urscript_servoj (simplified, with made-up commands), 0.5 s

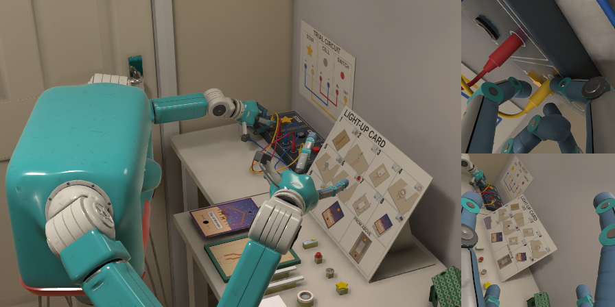R joints 36 46 8 118 106 -66 78, 437 -195 432, 32 94 -11, 94 -33 -12, 126, tips 0 -73 123, 72 0 123, 0 72 123, -72 0 123. L joints -9 54 15 79 42 -27 17, 436 742 60, 78 39 -49, -41 -26 -87, 0, tips 0 24 123, 18 0 123, 0 17 79, -17 0 125. Torso joints 458. Base. Camera 290 -1390 1159, 1 87 -50, 100 -2 -2
right: servoj([0.6328, 0.8085, 0.1337, 2.0589, 1.8437, -1.1454, 1.3562])
right: rq_move(0)
right: set_thumb([0.000, -0.073, 0.123])
right: set_index([0.072, 0.000, 0.123])
right: set_middle([0.000, 0.072, 0.123])
right: set_ring([-0.072, 0.000, 0.123])
left: servoj([-0.1516, 0.9381, 0.2661, 1.3864, 0.7338, -0.4663, 0.2979])
left: rq_move(255)
left: set_thumb([0.000, 0.024, 0.123])
left: set_index([0.018, 0.000, 0.123])
left: set_middle([0.000, 0.017, 0.079])
left: set_ring([-0.017, 0.000, 0.125])
set_torso([0.458])
set_base([0.000, 0.000, 0.0000])

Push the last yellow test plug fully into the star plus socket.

left: servoj([-0.1281, 0.9825, 0.2493, 1.4067, 0.7103, -0.5898, 0.3156])
left: set_thumb([0.000, 0.030, 0.124])
left: set_middle([0.000, 0.017, 0.080])
